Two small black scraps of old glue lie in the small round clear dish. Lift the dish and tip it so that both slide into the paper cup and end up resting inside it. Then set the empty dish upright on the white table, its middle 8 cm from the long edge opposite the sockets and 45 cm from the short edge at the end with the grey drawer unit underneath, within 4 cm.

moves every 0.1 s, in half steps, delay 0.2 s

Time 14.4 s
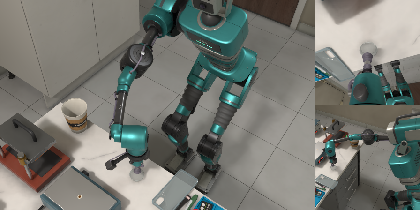C548 R488750408499600499430500571040e485692478

R500460500
R500482500
hold
R500500500
hold
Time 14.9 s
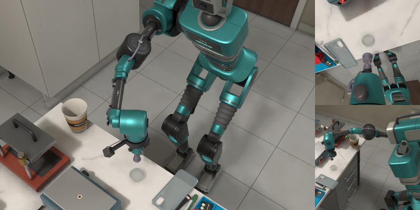C548 R488735408500600500430500571040e484684478

hold
hold
hold
hold
hold
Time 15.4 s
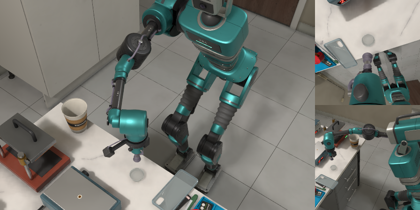C548 R488735408500600500430500571040e484684478

hold
hold
hold
hold
hold
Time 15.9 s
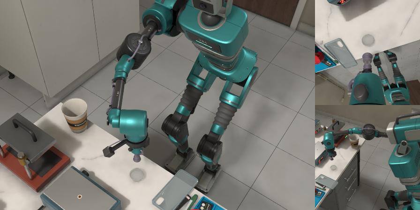C548 R488735408500600500430500571040e484684478

done
